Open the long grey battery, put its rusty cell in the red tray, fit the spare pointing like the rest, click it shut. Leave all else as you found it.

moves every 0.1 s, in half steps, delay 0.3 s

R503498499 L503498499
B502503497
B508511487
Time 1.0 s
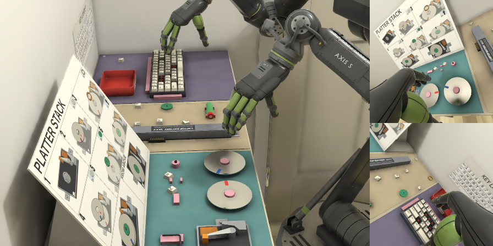C531 R497648602500600500409500459096t515488623i521606624m504606625r487607622l472604602e563647650 L530646498500600499592501540096t515512623i521394624m504394625r487393622l472396602e609629466

B517521475
B525531464
B532539455
B537545447
B540547443
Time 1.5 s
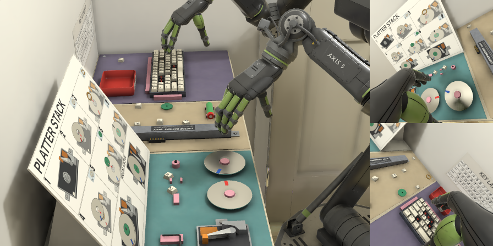C531 R497648601500600499406500467096t515488623i521606624m504606625r487607622l472604602e565647644 L521646495499600499595501532096t515512623i521394624m504394625r487393622l472396602e600629457

B540547443
B539545445
B535542450
B528535459
B521526469
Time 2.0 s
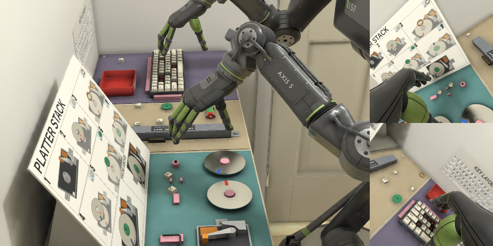C531 R494648596500600500401500487096t515488623i521606624m504606625r487607622l472604602e571647626 L495646488500600500599500512096t515512623i521394624m504394625r487393622l472396602e565629436

B514517480
B505506492
R504498506
hold
hold
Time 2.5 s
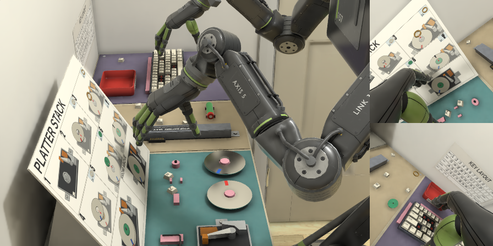C531 R492648595500600500400500496096t515488623i521606624m504606625r487607622l472604602e572647617 L485646487500600500600500504096t515512623i521394624m504394625r487393622l472396602e547629428

hold
hold
hold
hold
hold
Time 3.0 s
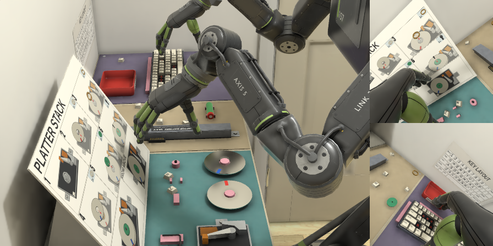C531 R493648596500600500400500496096t515488623i521606624m504606625r487607622l472604602e572647617 L485646488500600500600500504096t515512623i521394624m504394625r487393622l472396602e547629428

hold
hold
Ri499500500m500491500r500498500
Ri497500500m500470494r500475500l501490505
Ri495500500m501448474r501445484l504460505
Ri495500500m502451454r502442458l507438483
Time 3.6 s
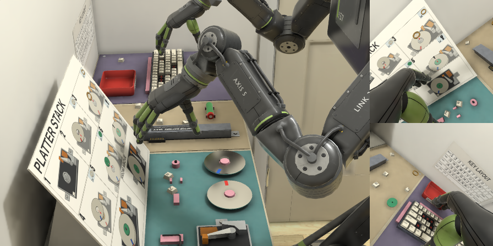C531 R493648596500600500400500496096t515488623i521606624m504606625r487607622l472604602e572647617 L485646488500600500600500504096t515512623i521394624m504394625r487393622l472396602e547629428

Rm502472458r502464448l506450456
Rr501489467l503478457
Rr501499489l500499478
Rr501500498l500500494
Rr500500498l501500498
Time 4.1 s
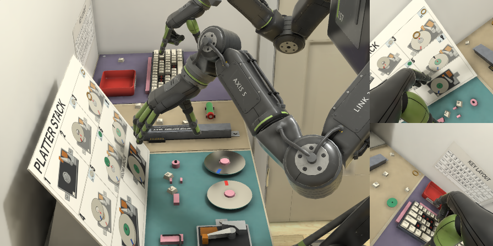C531 R493648596500600500400500496072t515488623i515605624m506544578r489540575l479538575e572647617 L485646488500600500600500504096t515512623i521394624m504394625r487393622l472396602e547629428

R501498498500498500500t500506502i500488502r500500496l500500496 L502498501500502500500t500494501i500506501m500507500r500507500l500505503
R500498496501492503500t500512501i500483498l500501497 L503500508500508500500t500489501i500512501m500512500r500512500l500509505
R498496490505482504500t500511501i500485496 L503502517500518500500t500487501i500514501m500512500r500512500l500509504
R497496488506474505500t500510499i500487486 L503506526500526500500t500488500i500511500m500512500r500512500l501510504
R495498487507470508500t500509494i501488485 L502508532502532501500t500488500i500511500m500512500r500512500l501508503
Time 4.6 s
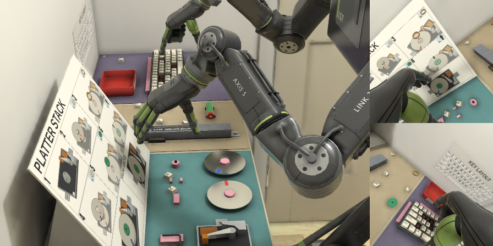C531 R492648595499600500400499491055t515497625i515590624m506543575r490540566l479539560e572647617 L485646489500600500600500500085t515503624i521404626m504403625r488403622l472402606e547629428

R494498486507468508500t500511488i502490489 L502508537502536501500t500488500i500511500m500512500r500512500l500510502
R494498484507466508500t500511484i501491496 L502508537502536501500t500498500i500501500m500504500r500506500l500506501
R494496484506466510500t501511487i501496499 L501506536500536500500t500489500i500504500m500502500r500505500l500506500
R495498487506466510500t501511494i500496500 L503508535500536500500t500497500i500505500m500505500r500504500
R495498487507466508500t499501500i500497499m500500499 L503508535502536501500t500497500i500504500m500505500
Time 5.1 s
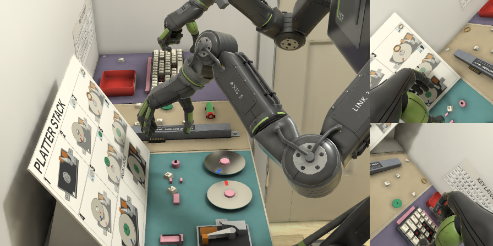C531 R490648592492599506408494462029t516514610i517572608m506543575r490540566l479539560e573645620 L485649498500600500595500469057t515489625i521417626m504418625r488418622l473416610e547629429

R494498484507466508500t500506499i502489497m500500497r500501498l500500498 L501506534502536501500t500496500i500503500m500502500r500502500l500502499
R494496484507466508500t501502499i500499500m499500500r500501500l501500500 L501506536502536501500t501482497i500509499m500504499
R494496486507466508500t501503499m500500501l500500501 L502508537502536501500t500499500i500502500m500501500l500501500
R495496487507466508500t501501500r500500501l500500501 L505510536500536500500i500498500
R496498485507466508500t500501500 L503508535500536500500t499509501i500496500
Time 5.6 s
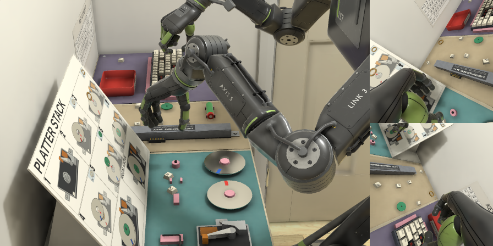C531 R488648588482598508425492435017t517523606i518566607m506543573r490541566l479539559e572642623 L485652508500600500579500438034t516474623i521427625m504424625r488422622l473421609e544628432

R495498487507468508500i500501500 L502506537502536501500
R494496486506466510500 L503508535502536501500
R494496484507466508500e485494499 L503508535500536500500
R494496484507468508500 L501506534500534500500
R494498484507466508500 L502508537502536501500
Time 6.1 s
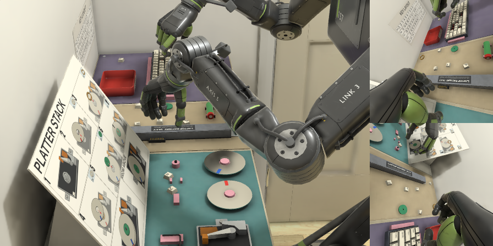C531 R486648585473596508447492415017t517524606i517569607m506544574r490541566l479539560e570639626 L486654518500600500556500417045t515483624i521423625m504423625r488422622l473421609e540627437

R495498487507466508500 L503508535502536501500
R495498487507466508500 L503508535502536501500
R495498487507468508500 L503508535501534498500
R495496487507468508500 L504506533500534500500
R495496487505470507500 L501504529500530500500
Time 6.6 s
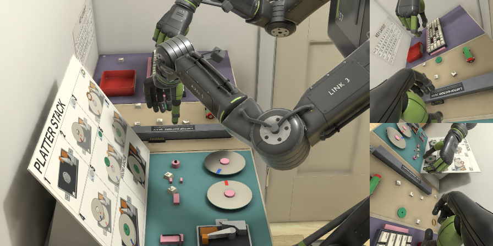C531 R484648581464593504477495403017t517524606i517569607m506544574r490541566l479539560e565637626 L486657528500600500526500403045t515483624i521423625m504423625r488422622l473421609e536625446

R496498489505478504500 L503504521502522501500
R499498493503486504500 L503502512502514501500
hold
R504496497502498501500 L503498499500502500500
hold
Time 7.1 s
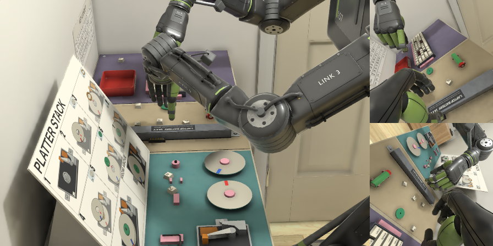C531 R482647579458591499501499400017t517524606i517569607m506544574r490541566l479539560e561635625 L486659535500600500501500400045t515483624i521423625m504423625r488422622l473421609e532623455

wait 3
L503496499
R504496497 L504494497
hold
hold
L501502498
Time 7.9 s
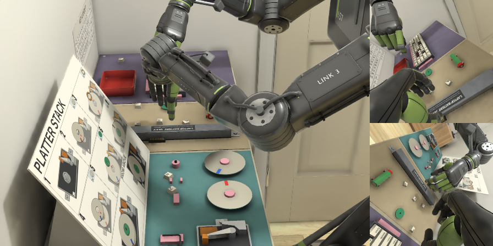C531 R482647579458591500501500400017t517524606i517569607m506544574r490541566l479539560e561635625 L486659535500600500501500400045t515483624i521423625m504423625r488422622l473421609e532623455

L504522500
L509544500
L507554499499500502500
L504552500
L503544499
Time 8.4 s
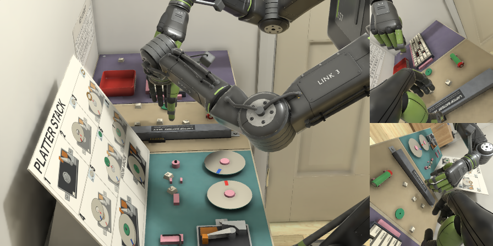C531 R482647579458591500501500400017t517524606i517569607m506544574r490541566l479539560e561635625 L486662535501600500501500400045t515483624i521423625m504423625r488422622l473421609e533625455

L504534497
L504518497
L503504499
hold
hold
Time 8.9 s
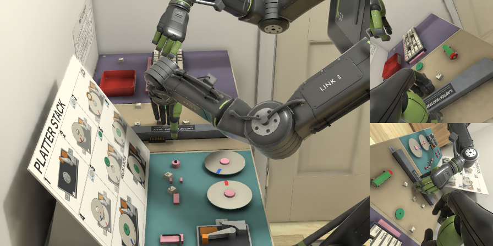C531 R482647579458591500501500400017t517524606i517569607m506544574r490541566l479539560e561635625 L487674535500600500501500400045t515483624i521423625m504423625r488422622l473421609e536629457

Lt500494500i500505500m500505500r500505500l500504500
hold
Lt500495500i500505500m500505500r500505500l500504500
Lt500496500i500505500m500505500r500505500l500504500
Lt500496500i500505500m500505500r500505500l500504500
Lt500496500i500505500m500505500r500505500l500504500
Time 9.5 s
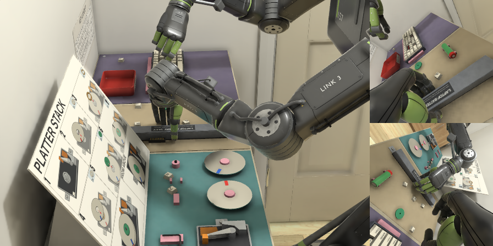C531 R482647579458591500501500400017t517524606i517569607m506544574r490541566l479539560e561635625 L487674535500600500501500400035t515478624i521428625m504428625r488427622l473424609e536629457

Lt500499500i500501500m500501500r500506500l500507500
Lt501486496i500507498m500503498r500502499
Lt503472490i500513496m500507497r500504499
Lt504464485i499518494m500510496r500506498
Lr500506498
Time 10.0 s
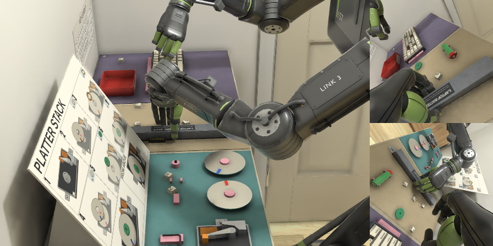C531 R482647579458591500501500400017t517524606i517569607m506544574r490541566l479539560e561635625 L487674536500600500501500400029t515476625i521432626m504432626r487433622l472432609e536629457

Li499520493m500511496l500502500
Lr501506498
hold
Lt504466486
L501494498
L501486498
L501480498
L501474498e491486496
L504484497
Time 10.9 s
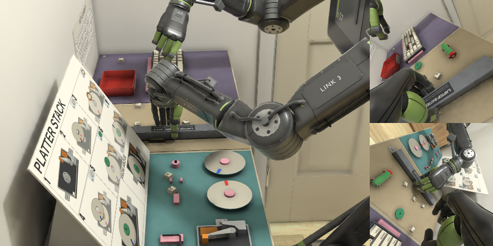C531 R482647579458591500501500400017t517524606i517569607m506544574r490541566l479539560e561635625 L487674535500600500500500400026t515473624i521432625m503432625r487432622l472436610e536629457

L501492498
hold
hold
hold
L505476498t501469488i500517494m501509497r500503499
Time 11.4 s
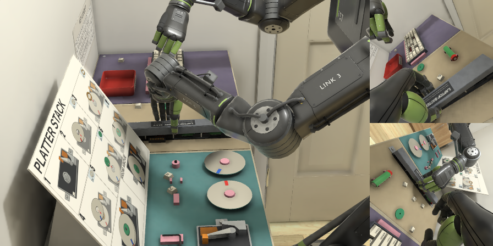C531 R482647579458591500501500400017t517524606i517569607m506544574r490541566l479539560e561635625 L487671535500600500501500400026t516473624i521432625m503432625r488433621l473436609e535627456

L511454496t501472490i500516495m501508497
L537446493t500474491i500515496m501508498
L567452490501502498500t500476492i499514496m501507498
L586468482t500477493
L593484469t499478493i500513496m500507498r500503499
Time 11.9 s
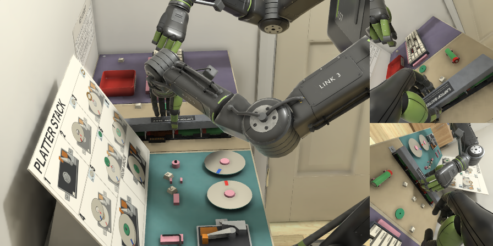C531 R482647579458591500501500400017t517524606i517569607m506544574r490541566l479539560e561635625 L488665535500600500501500400026t516473624i521432625m504432625r487433621l473436609e534626453

L580494445
L559498424t499478493i500512497
L534502406
L515502399t500479494
L507502401
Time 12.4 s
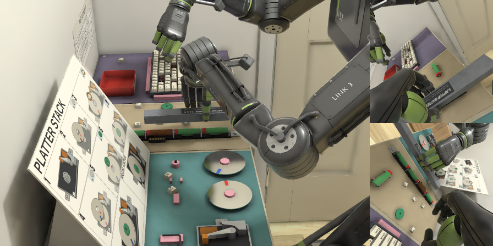C531 R482647579458591499501500400017t517524606i517569607m506544574r490541566l479539560e561635625 L511659524500600500500500400027t515474624i521432625m504432625r487432621l473436609e544630436

L505502411r501502500
L503502433
L503500457
L503500479
hold
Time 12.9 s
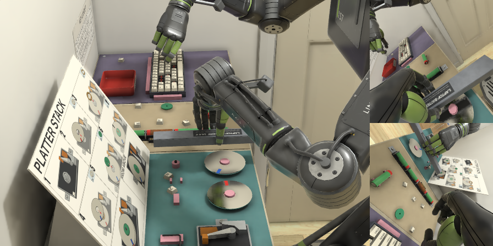C531 R482647578458591500501500400017t517524606i517569607m506544574r490541566l479539560e561635625 L513660500500600501500501400027t515474624i521432625m504432625r488432622l473436609e555627418

L501498498m500506498r500504499
hold
R503498495
R501506479
R498518459499500497500
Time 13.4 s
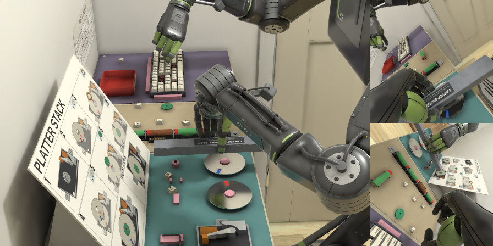C531 R482647578458591500501500400017t517524606i517569607m506544574r490541566l479539560e561635625 L513661498501600500500500400027t515474624i521432625m504432625r488432622l473436609e556626416

R495530437497500496500
R494538420497500496500
R496540412497498496500e479530446
R494540411496498494500e479528441
R495542409
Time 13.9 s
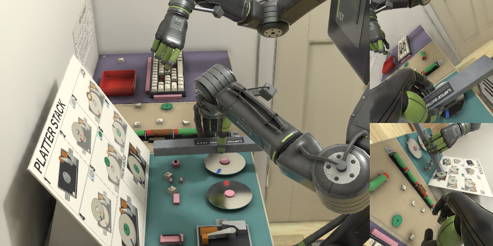C531 R481654566460592498501499400017t517524606i517569607m506544574r490541566l479539560e558638619 L513661498501600500500500400027t515474624i521432625m504432625r488432622l473436609e556626416

R494542411497498496500
R496540416497498496500
R496534425497500496500
R497524445497500496500
R499516464
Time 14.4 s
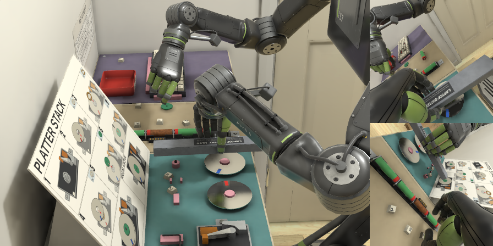C531 R480665542465593496503496400017t517524606i517569607m506544574r490541566l479539560e553644603 L513661498501600500500500400027t515474624i521432625m504432625r488432622l473436609e556626416

R502506483
hold
hold
hold
hold
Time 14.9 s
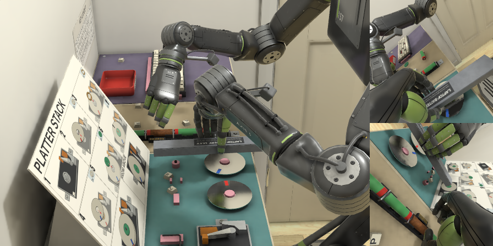C531 R479669533466594495503495400017t517524606i517569607m506544574r490541566l479539560e552646597 L513661497501600500500500400027t515474624i521432625m504432625r488432622l473436609e556626416

L502498501
R501498503
hold
R501498503
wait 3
R501516503
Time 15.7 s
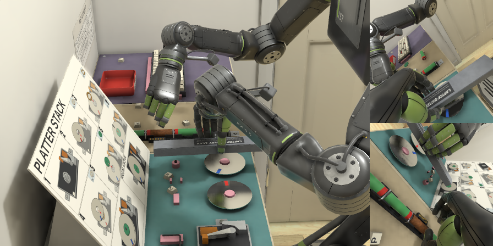C531 R479669533466594494503495400017t517524606i517569607m506544574r490541566l479539560e552646598 L513661498501600500500500400027t515474624i521432625m504432625r488432622l473436609e556626416

R499534502499498502500
R500538500
R500532500
R502526501
R502518501
R502508501
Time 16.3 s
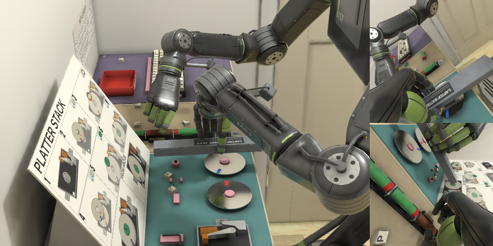C531 R478677533466594494504495400017t517524606i517569607m506544574r490541566l479539560e554647597 L513661498501600500500500400027t515474624i521432625m504432625r488432622l473436609e556626416

hold
hold
Rt500505500i500496501
hold
hold
Ri500496501
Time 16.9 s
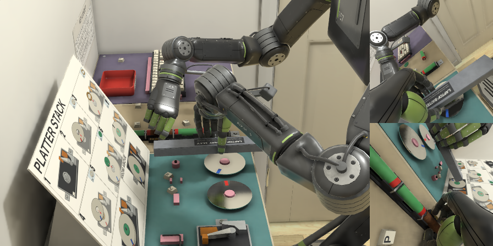C531 R478679533465594493504494400017t517524606i517569607m506544574r490541566l479539560e554648597 L513661498501600500500500400027t515474624i521432625m504432625r488432622l473436609e556626416

Rt500501500i500496501
Rt500497500i500496501
Ri500496501 Lt499479494i499511497m501506498
Ri500496501
Ri500496501
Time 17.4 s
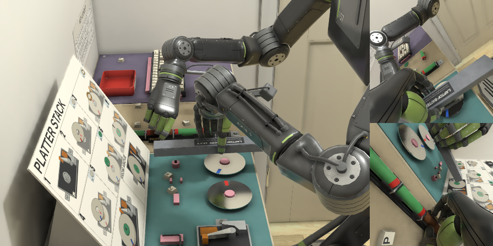C531 R478679533465594493504494400010t517529607i518563607m506544574r490541566l479539560e554648597 L513661498501600500500500400027t515474624i521432625m504432625r488432622l473436609e556626416

Ri500496501
Ri500496501
Ri500500501
Rt500503499i500498499m500500499r500500499
Rt501506498i501496497m500500497r500500497l500500498
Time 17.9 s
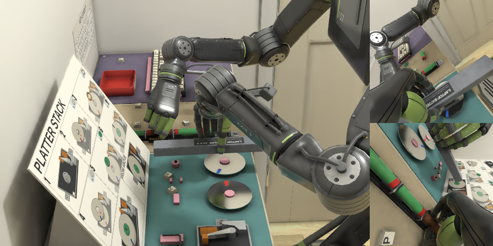C531 R478679533465594493504494400010t517526607i518559608m506543574r490541566l479539560e554648597 L513661497501600500500500400027t515474624i520432625m504432625r487432622l473436609e556626416

Rt501509497i502492496l501500497
Rm500500497r500500497
Rt500508496i501490496m500500497r500500497l501501497
Ri501490496m500500497r500500497
Rm500500497r500500497l500500498
Rm500500497r500500497l500500498
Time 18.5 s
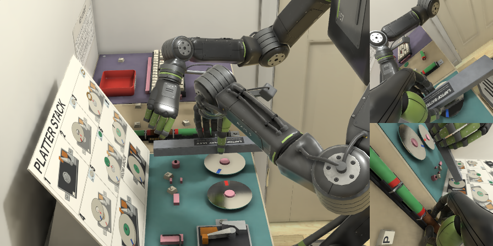C531 R478679533465594493504494400006t518531607i519560607m506544570r490540562l479539556e554647597 L513661498501600500500500400027t515474624i520432625m504432625r487432622l473436609e556626416

hold
R503498504m500500497r500501497l500501498
R503486504
R501466503
R500446504t500503497i501492496m500501498r499501499l500501499 L504498502499500502500
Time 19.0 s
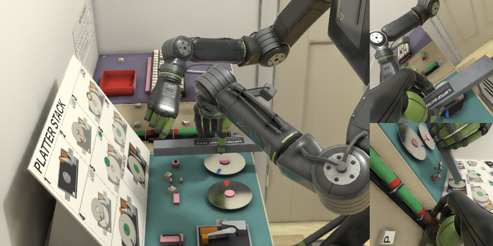C531 R479679533466594493504494400005t518531607i518560608m506544565r491541558l479540553e554647597 L513661498501600500500500400027t515474624i520432625m504432625r487432622l473436609e556626416

R494438517500502500500t499501498i501494497e484488506
R482436542500506500500r499502499
R471448566500508500500r500501500
R465474583501510498500m500500501
R459492594503512499500
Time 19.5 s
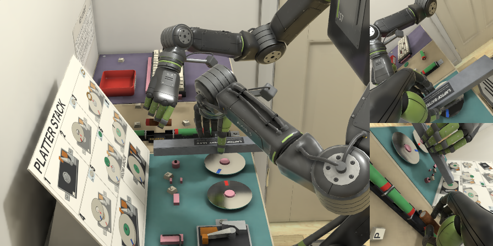C531 R477668536465594494503495400006t518531607i518560608m506545563r490542556l478542551e551644599 L514661498500600500500500400027t515474624i520432625m504432625r487432622l473436609e556626416

R459498595503512499500
R459496595502512501500
R459498594502510501500
R459498594502510501500
R460498592503512499500
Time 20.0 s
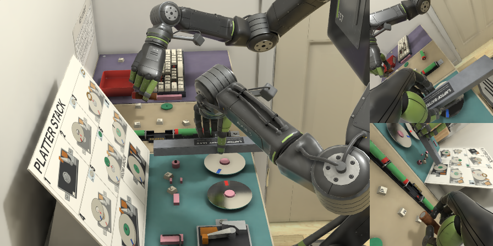C531 R465663562466594499491496400007t517530607i518559608m506545563r490543556l478542551e548638608 L513661498500600500500500400027t515474624i520432625m504432625r487432622l473436609e556626416

R461498590504512500500
R460498592504512502500i501494497
R462498588502510501500t500503497i502493496
R465498583503510499500t500504497i502492496
R472496568503508499500t500505497i502491496m500500499
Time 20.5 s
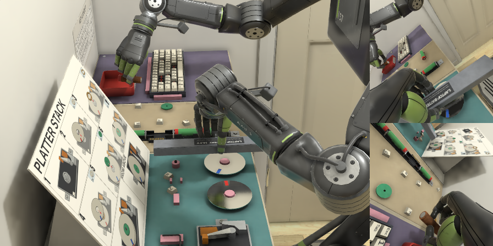C531 R454664585467594505482499402007t517530607i518559608m506545563r490543556l478542551e543630613 L513661498500600500500500400027t515474624i520432625m504432625r487432622l473436609e556626416

R481496549502506501500t500506497i501490495
R491496524502504501500t500507496i501489494
R497496510t500505496i501490495r500501499
Rt499502497i501493496
Ri501494497
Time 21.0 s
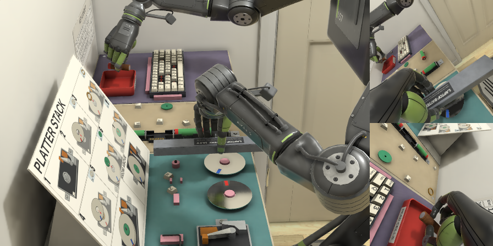C531 R445664604467594508475500403006t518531607i518559608m506545563r490543556l478542551e537622614 L513661498500600500500500400027t515474624i520432625m504432625r487432622l473436609e556626416

Rt499501498m500500501
Rr500499501
hold
R502496496
hold
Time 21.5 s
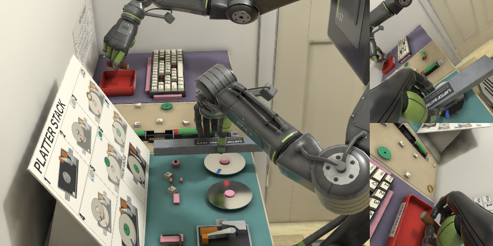C531 R445664604467594509475500403007t517530607i518559608m506545563r490543556l478542551e537622614 L514661498500600500500500400027t515474624i520432625m504432625r487432622l473436609e556626416

hold
hold
R501520498
R501544498501500503500
R501554498 L501498498
